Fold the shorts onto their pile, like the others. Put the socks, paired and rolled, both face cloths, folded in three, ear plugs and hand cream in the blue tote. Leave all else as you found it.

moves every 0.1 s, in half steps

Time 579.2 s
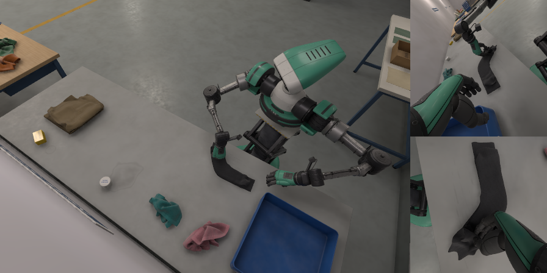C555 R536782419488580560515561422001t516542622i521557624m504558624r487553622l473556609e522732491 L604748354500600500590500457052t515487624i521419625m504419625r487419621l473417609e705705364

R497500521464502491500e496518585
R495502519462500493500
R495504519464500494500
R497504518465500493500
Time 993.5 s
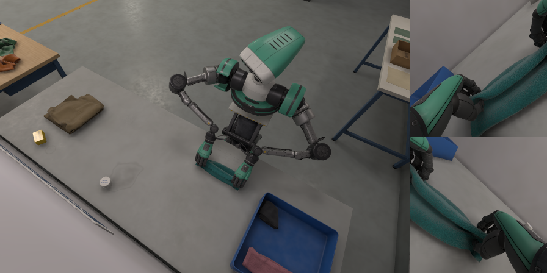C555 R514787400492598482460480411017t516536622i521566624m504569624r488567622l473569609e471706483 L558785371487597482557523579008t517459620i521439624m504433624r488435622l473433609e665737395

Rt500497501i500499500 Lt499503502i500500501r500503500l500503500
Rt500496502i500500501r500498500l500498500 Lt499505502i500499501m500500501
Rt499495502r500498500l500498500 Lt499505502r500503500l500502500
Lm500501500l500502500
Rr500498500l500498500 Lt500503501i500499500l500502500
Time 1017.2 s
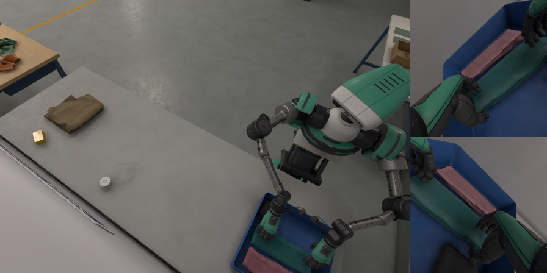C555 R592777304502600503459504409051t515515624i521580625m504581625r487580622l472582610e575700402 L636775278503600504559496581049t515485625i521421625m504420625r487421622l472418609e733732319

R502446506t500497500i500501500m500499500r500502500l500502500e496470511 L501448504i500498500m500499500r500498500l500498500e505476490
R501436504498498501500t500498500e496466514 L503438503498500501500t500502500i500498500m500499500
R502430506t500498500i500502500m500502500r500502500l500502500e496470514 L503432503t500502500i500498500m500498500r500498500l500498500
R504422505498500501500e497468515 L503426503497500503500t500502500r500498500
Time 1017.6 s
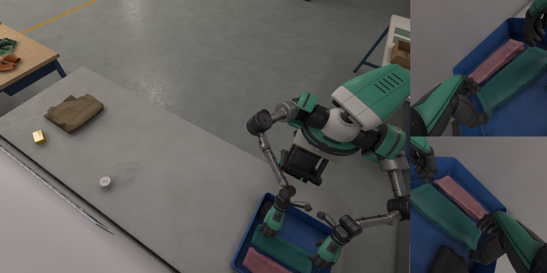C555 R592763305501600502460503409054t515512624i521581625m504582625r487582622l472584610e574693405 L637762279502600503559497581054t515487625i521419625m504419625r487418622l472416609e733727317

R502426506498500501500t500498500i500502500m500502500r500502500l500502500e497472515 L504428505t500502500i500498500m500498500r500498500l500498500
R503426503e499472514 L503428503498500501500t500502500m500498500r500498500
R503438503497500500500t500498500i500503500m500502500r500502500l500502500e499476511 L500440503498500501500t500503500i500498500m500498500r500498500l500498500
R500448503t500498500i500502500e500480513 L500452503498500501500i500498500m500498500
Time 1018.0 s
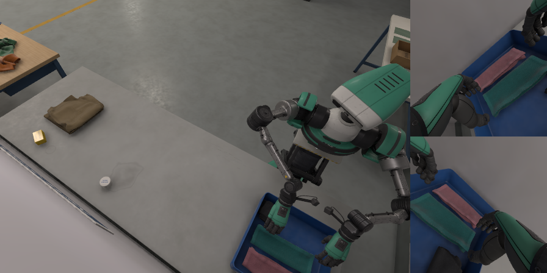C555 R592748305501600500459500409058t515510624i521584625m504584625r487584622l472587610e574687408 L637748279500600501559499581058t515490625i521417625m504417625r487416622l472414609e733721315

R500462503498500501500e502482506 L501462502498500501500
R501482502 L501482502
R502490499
hold
hold
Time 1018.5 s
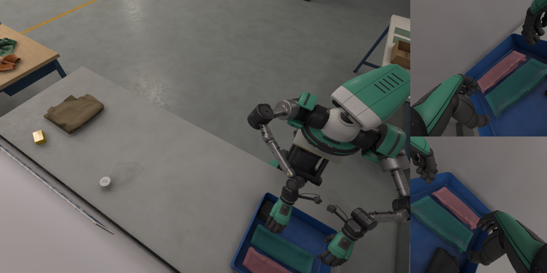C555 R592744305500600500459500409060t515509624i521584625m504584625r487584622l472587610e574685409 L637744279500600500559500581060t515491625i521416625m504416625r487416622l472413609e733720315

hold
B500497500
B500493500
B500490500
B500487500
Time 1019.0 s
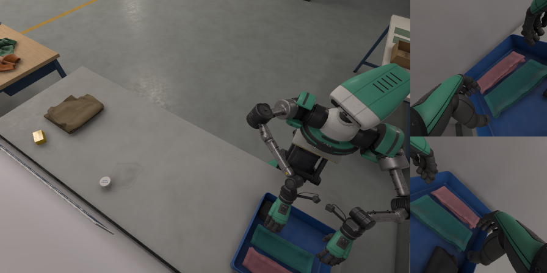C555 R590744306500600500459500409060t515509624i521584625m504584625r487584622l472587610e572685410 L635744281500600501559500581060t515491625i521416625m504416625r487416622l472413609e731720316

B500483500
B500480500
B500477500
B500473500
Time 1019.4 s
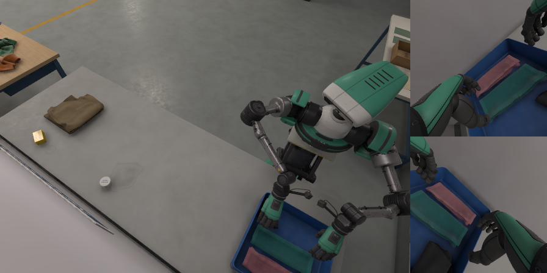C555 R583744311500600500459500409060t515509624i521584625m504584625r487584622l472587610e565685414 L628744285500600501559500581060t515491625i521416625m504416625r487416622l472413609e723720320

B500470500
B500467500
B500464500
B499461500
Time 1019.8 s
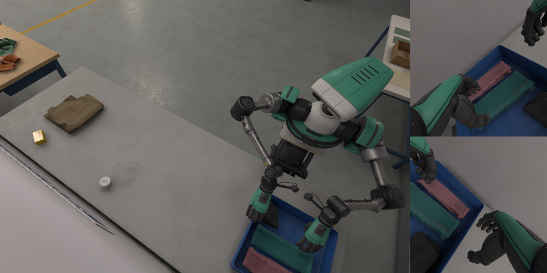C555 R571744318500600500459500409060t515509624i521584625m504584625r487584622l472587610e552685421 L616744292500600500559500581060t515491625i521416625m504416625r487416622l472413609e711720327

B499458500
B500455500
B500452499
B500450499
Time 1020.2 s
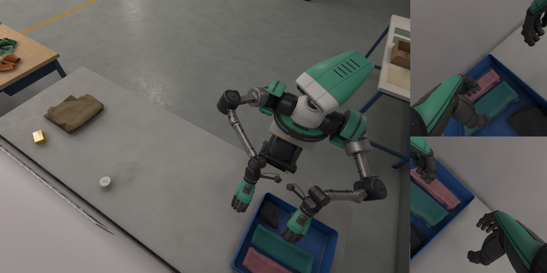C555 R554744328500600500459500409060t515509624i521584625m504584625r487584622l472587610e536685431 L599744302500600500559500581060t515491625i521416625m504416625r487416622l472413609e695720337

B500448500
B500446500
B499443500
B500441500
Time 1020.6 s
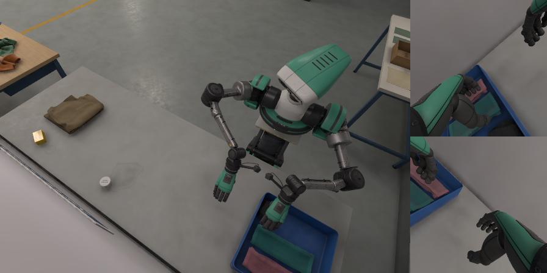C555 R534744339500600500459500409060t515509624i521584625m504584625r487584622l472587610e516685443 L579744314500600501559500581060t515491625i521416625m504416625r487416622l472413609e674720349

B500439500
B500438500
B499437500
B500435499
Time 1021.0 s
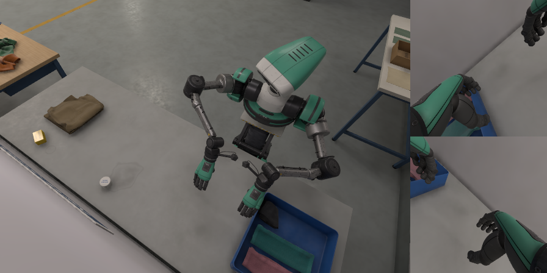C555 R510744353500600500459500409060t515509624i521584625m504584625r487584622l472587610e492685457 L555744327500600500559500581060t515491625i521416625m504416625r487416622l472413609e651720363

B500433499
B500433500
B499432500
B500431500
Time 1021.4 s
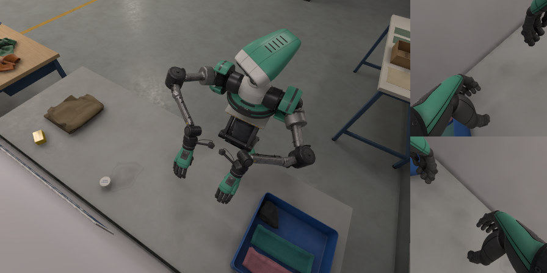C555 R485744368500600500459500409060t515509624i521584625m504584625r487584622l472587610e467685472 L530744342500600500559500581060t515491625i521416625m504416625r487416622l472413609e626720377

B500431500
B500431500
B499430500
B499430500
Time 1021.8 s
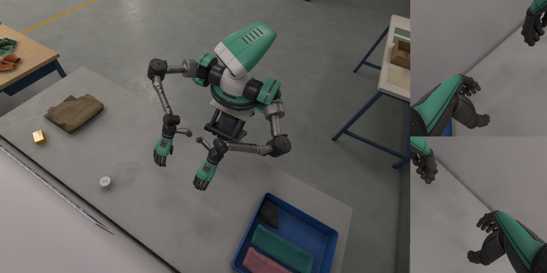C555 R459744383500600500459500409060t515509624i521584625m504584625r487584622l472587610e441685487 L504744357500600500559500581060t515491625i521416625m504416625r487416622l472413609e600720393

B500430499
B500430499
B500431500
B500432500
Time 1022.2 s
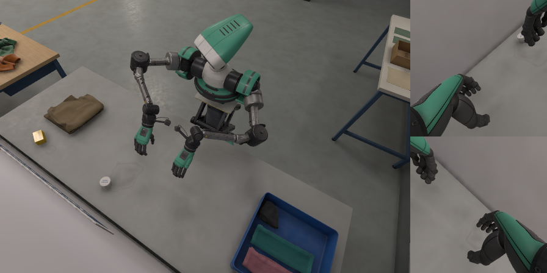C555 R433744399500600500459500409060t515509624i521584625m504584625r487584622l472587610e415685502 L478744373500600500559500581060t515491625i521416625m504416625r487416622l472413609e574720408

B500433500
B499434500
B499435500
B500436499
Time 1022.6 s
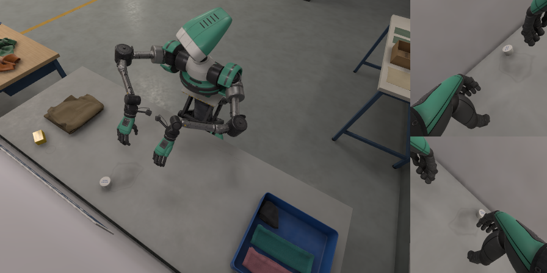C555 R408744414500600500459500409060t515509624i521584625m504584625r487584622l472587610e391685517 L453744388500600500559500581060t515491625i521416625m504416625r487416622l472413609e549720423

B500438499
B500439500
B500441500
B500443500
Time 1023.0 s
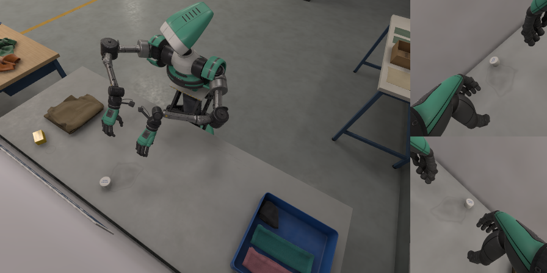C555 R385744427500600500459500409060t515509624i521584625m504584625r487584622l472587610e368685531 L430744401500600500559500581060t515491625i521416625m504416625r487416622l472413609e526720436

B499446500
B499448500
B500450500
B500452500
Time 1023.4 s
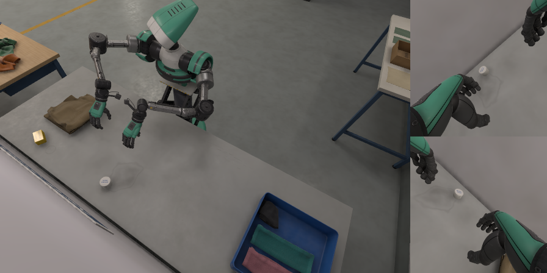C555 R366744439500600500459500409060t515509624i521584625m504584625r487584622l472587610e348685542 L411744413500600500559500581060t515491625i521416625m504416625r487416622l472413609e507720448

B500455500
B500458500
B500461500
B499464499
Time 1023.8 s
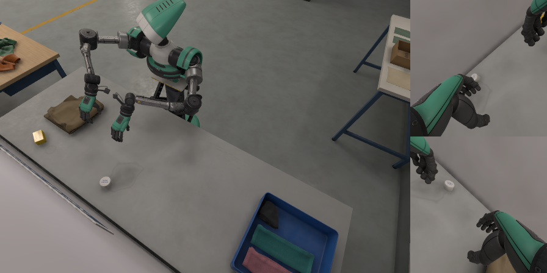C555 R350744448500600500459500409060t515509624i521584625m504584625r487584622l472587610e332685552 L394744422500600500559500581060t515491625i521416625m504416625r487416622l472413609e491720457

B500467499
B500470500
B500473500
B500476500
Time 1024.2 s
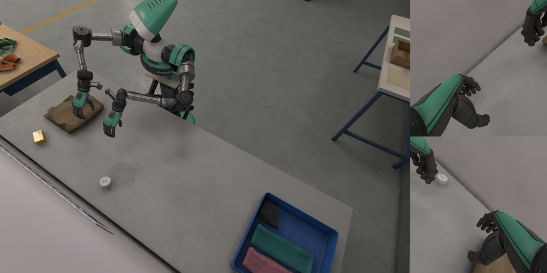C555 R338744455500600500459500409060t515509624i521584625m504584625r487584622l472587610e321685559 L383744429500600500559500581060t515491625i521416625m504416625r487416622l472413609e479720464

B500479500
B500483500
B500487500
B500490500
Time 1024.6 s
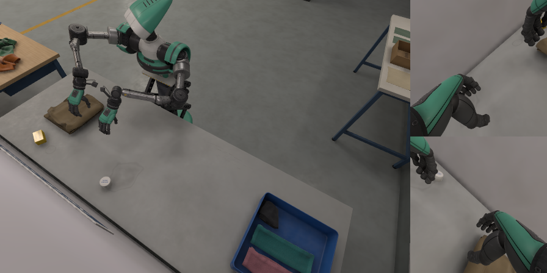C555 R331744459500600500459500409060t515509624i521584625m504584625r487584622l472587610e314685563 L376744433500600500559500581060t515491625i521416625m504416625r487416622l472413609e473720468

B500493500
hold
hold
hold
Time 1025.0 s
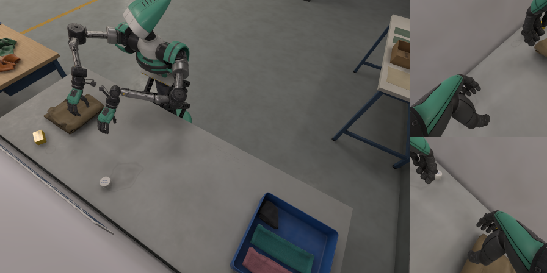C555 R330744460500600500459500409060t515509624i521584625m504584625r487584622l472587610e313685564 L375744434500600500559500580060t515491625i521416625m504416625r487416622l472413609e471720469

hold
R500498500 L500498500
R498496501e498506501 L498496501e497506497
Re496512501 Le496512493
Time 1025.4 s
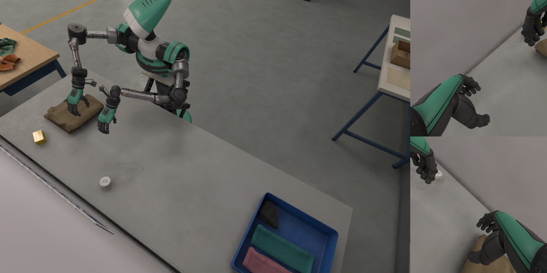C555 R330744460500600500459500409060t515509624i521584625m504584625r487584622l472587610e313685563 L375744434500600500559500581060t515491625i521416625m504416625r487416622l472413609e471720468

Re494518502 Le495518491
R503496500e494518502 Le495518491
Re494522500 L501496502e494522490
Re494526500 Le491526486
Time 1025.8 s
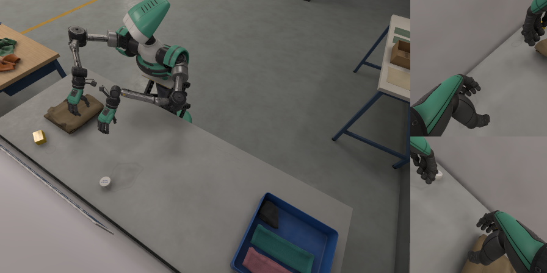C555 R330744460500600500459500409060t515509624i521584625m504584625r487584622l472587610e312690564 L375744434500600500559500580060t515491625i521416625m504416625r487416622l472413609e470724466

Re492530499 L501496502e490528485
R498496501e492530499 Le489526483
Re493532498 Le489528483
Re492534496 Le486530483
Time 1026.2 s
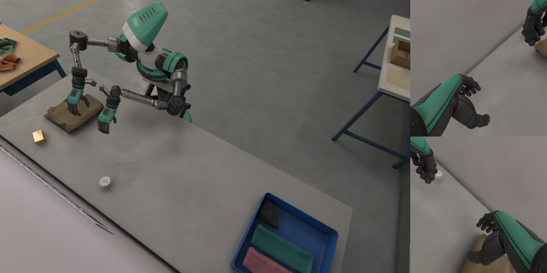C555 R330744460500600500458500409060t515509624i521584625m504584625r487584622l472587610e310696563 L375744434500600500559500580060t515491625i521416625m504416625r487416622l472413609e468731463

Re493532495 Le484530484
R501498502e493532495 Le484528484
Re495532494 Le484528484
R501500502e495534494 L500500500e484528484
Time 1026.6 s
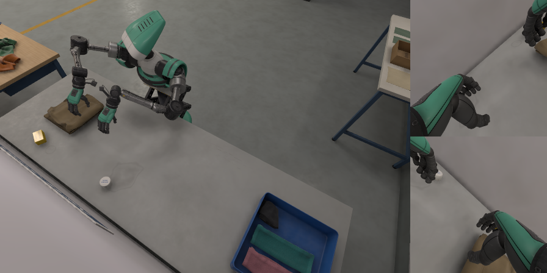C555 R330744460500600499458500409060t515509624i521584625m504584625r487584622l472587610e308704562 L375744434500600500559500581060t515491625i521416625m504416625r487416622l472413609e465737460

Re495532494 Le484526484
R501500502e496528493 L498500501e486522486
R500500500e498522494 Le488518489
Re498516494 L501500502
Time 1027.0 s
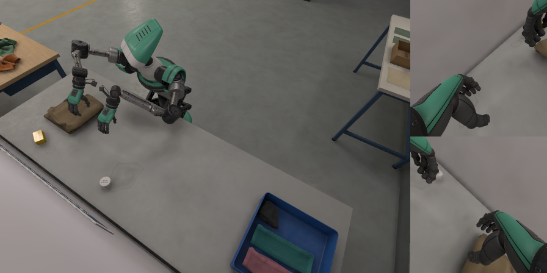C555 R330744460500600500458500409060t515509624i521584625m504584625r487584622l472587610e307710561 L375744434500600500559500580060t515491625i521416625m504416625r487416622l472413609e461742456

R501500502500498500500
Re499506498 Le496506498
L500502500
hold
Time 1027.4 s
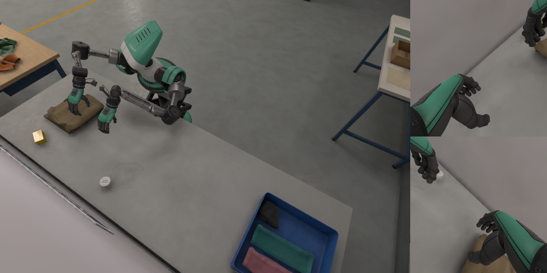C555 R330744460500600500459500409060t515509624i521584625m504584625r487584622l472587610e307711561 L375744434500600500559500580060t515491625i521416625m504416625r487416622l472413609e461744456

hold
hold
R497502500500502500500r500501500 L502502499t500501500i500499500m500499500r500499500l500499500
R481502495497506500500t500498500i500502500m500502500r500502500l500501500 L505504481498498501500t500502500i500498500m500498500r500497500l500498500
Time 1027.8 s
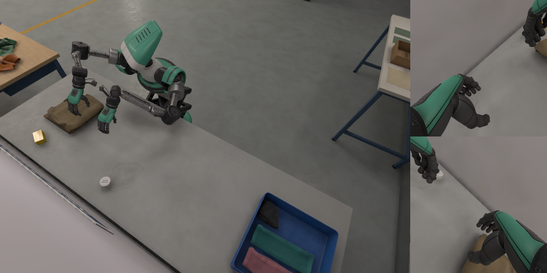C555 R330744460500600499458500409060t515509624i521584625m504584625r487584622l472587610e307711561 L375744434500600500559500580061t515491625i521416625m504415625r487415622l472413609e461743456

R463502490493510498500i500503500m500503500r500503500l500502499 L509504461497494503500t500503500i500497500m500497500r500497500l500497500
R447500487490514498500t500497500i500503500m500503500r500503500l500503499 L515504446494492502500t500504500i500496500m500496500r500496500
R436500486489516496500m500502500 L517506436494492502500l500498499
R427502485486520496500t500496500i500503500m500503500r500503500l500504499 L516510429493492504500t500504500i500496500m500496500r500496500l500496499
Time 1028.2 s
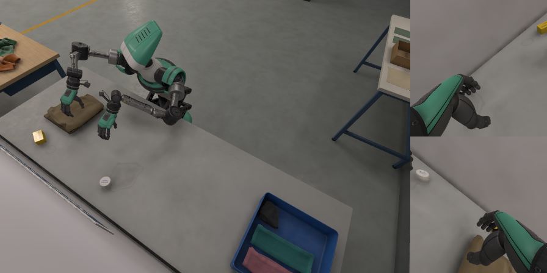C555 R319744457502600493450495414066t515507624i521587625m504587625r487588622l473588610e305714562 L378745423498600497555503583068t515495625i521411625m504411625r487411622l473411609e463744456

R425502482486520496500t500497500 L516512426493490504500
R421502480486520496500t500496500i500504500m500503500r500504500l499504498e494508508 L516512423493490504500t500504500i500496500m500496500r500496500l500494498
R421502480486520496500 L515510425493490504500l500497499
R425502482487518498500t500497500i500503500m500504500r500503500l500504499 L510512431493490504500t500505500i500496500m500496500r500495500l500497499
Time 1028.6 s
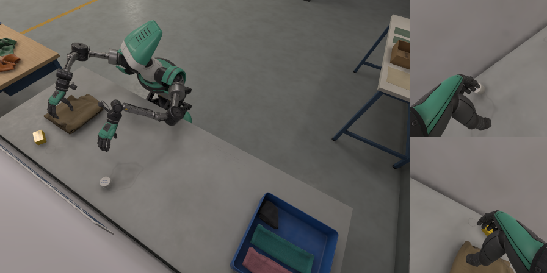C555 R302745453503599483437488423073t515503625i521591625m504591625r487592622l472592608e303716564 L381747406496600492549509587077t515499625i521407625m504407625r487407622l472405607e464745456

R431504483487516498500t500497500r500502500l501501500 L507514440493492504500t500503500
R433506483489516499500i500502500r500502500l501500500 L505516444493492504500t500503500i500497500m500497500l500497499
R433512483490514498500t500498500i500502500m500502500r500502500l500502499 L502516446494494502500t500503500i500497500m500497500r500498500l500497499
R433518483490512498500 L499520449494494502500
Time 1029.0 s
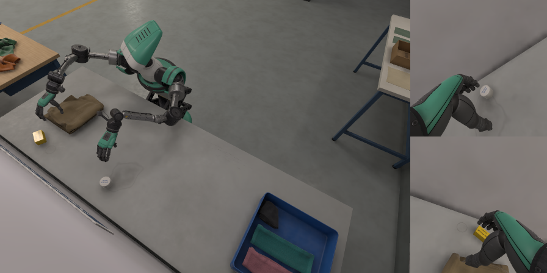C555 R287746449502597475429484432079t515499625i521594625m504594625r487594622l473594607e303719563 L382751393495599488544513589085t515504625i521403625m503403625r487403622l472402606e462746456

R431526483490512498500t500498500i500502500m500502500r500502500 L497524447494494502500i500498500m501497500r501497500l500498499
R432534481490514498500 L497528447494494502500
R432538481492514499500t500498500i500502500m500502500r501502500l500501500e502514480 L497530450495494504500t500502500i500498500m500498500r500498500
R436538483493512498500 L497530456495494504500
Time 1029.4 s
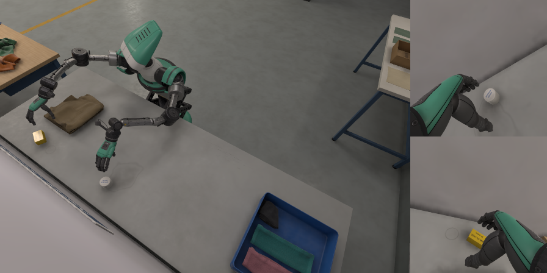C555 R272754445501595469422482440084t515497624i521596625m504596625r487596622l472597606e303724559 L381756382493599484540517590090t515506625i521400625m504401625r488400622l472401605e459747456

R440536485493510498500t500499500i500502500m500502500r500502500l500501499 L498528457496494501500t500502500m500498500r500498500l500498499
R449536486492508499500 L496524461496496501500i500499500e484496500
R456532488493508501500t500499500m500502500r500502500l500502499 L497522469496496501500t501501500i500498500m500498500r500498500
R465526490496506501500 L496518477
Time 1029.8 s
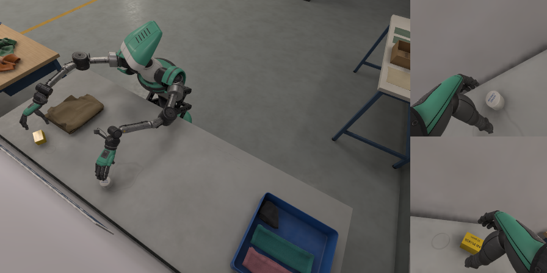C555 R261762442500594465419480446087t515496624i522598625m504598625r487598622l472598605e303728555 L380762373493598482537520591094t515508624i521398625m504399625r488398622l472399604e455747456

R475516492497504500500 L497510484497498503500
R487508498 L501504492
L502502499
L500500500500500500500
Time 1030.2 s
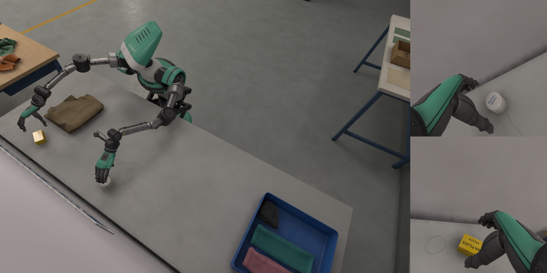C555 R257764441500593464418479447088t515495624i522598625m504599625r488599622l473599605e304730553 L380764371492598480535521591095t515508624i521397625m504398625r487398622l472399604e454747457

hold
R498500501
hold
L501498502
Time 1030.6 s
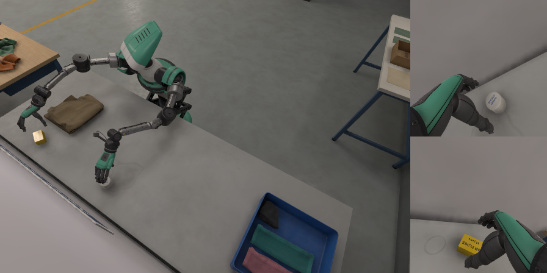C555 R257764441500593464418479447088t515495624i522598625m504599625r488599622l473599605e304730553 L380764371492598480536521591095t515508624i521397625m504398625r487398622l472399604e453747457

R500504500m500499500r500499500l500499500 L500502500i500501500
R496512498 L496510495502500499500
R490520498503500500500t501502500i499498500r500498500l500499501 L491520492t500499500i500499500m500501500r500501499
R487526498t501507501i499496501m500499500 L488524489503500500500i499500500
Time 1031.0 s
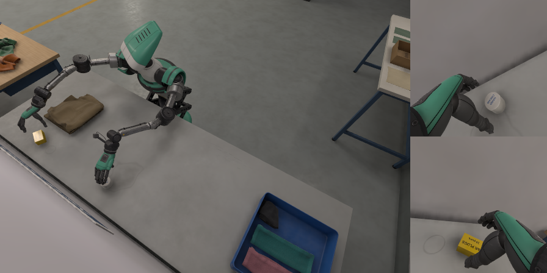C555 R256766441500593464418480447087t515496624i521598625m504598625r488598622l473598605e304731552 L379766370493598481536520591095t515508624i521398625m504398625r487398622l472399604e452747457

R487530498503500500500t500501500i500499500r500498500l500499501 L490528488503500500500t500498500i499502500r500501500
R487532498503500500500t500505501i500497501m500498500 L488528489502500499500t499500500i500502500m500501500
R490532498503500500500t500499500i500499500 L491530489502500499500m500501500l500501500
R493530498t500502500r500499500l500499501e505504490 L492528491502500499500
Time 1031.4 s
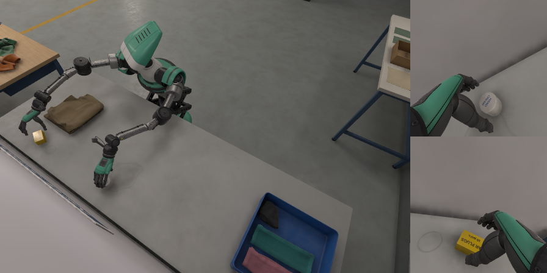C555 R254774440500594467418481446080t515501625i521594626m504596625r488596622l473597606e305734550 L376773367493598483536518592093t515507624i521400625m504399625r488399622l473399604e446747458

R495526497t500506500i500498500m500498500r500498500l500498501e504504489 L495526494t500499500i500501500m500501500r500501500l500501500
R497524497t500498500i500502500m500499500 L497522497l500502501
R499526498t500502500i500498500m500498500 L500526497t500498500i500501500r500501500l500500501
R499524498t500497499i500500499 L497524497t500499500m500501500r500501500
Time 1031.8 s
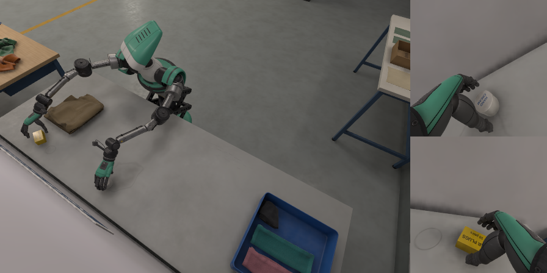C555 R253779440500594467418481446078t515501625i521594626m504595625r488594622l473595607e305736548 L376778366494598484536517592090t515506624i521401625m504400625r488400622l473401605e444749459

R499522498t500500499i500501500m500499500r500499500l500499501 L497522497t500498500i500502500r500501500
R499520498t500506500i500498500m500497500 L499520498t501500500i500501500m500501500
R500518497t499500500i500499500m500499500r500498500 L500518500t500499500m500501500r500501500l500501501
R500512497t500505500i500496500m500498500 L500514500t500501500m500501500
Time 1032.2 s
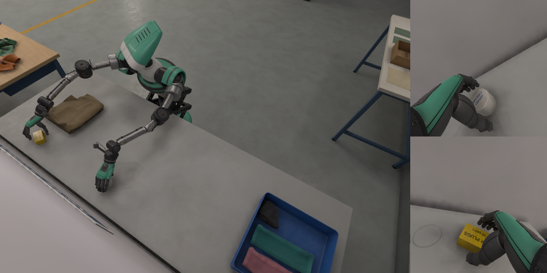C555 R253784439500594467418481446072t515505625i521592626m504592625r488593622l473594607e306738547 L375783366494598484536518592088t515504625i521402625m504401625r488401622l473400605e444751459

R500508500t500497500i500500499 L500508500t499500500
Lt499500500
Ri500501500 L501498502t500499500
hold
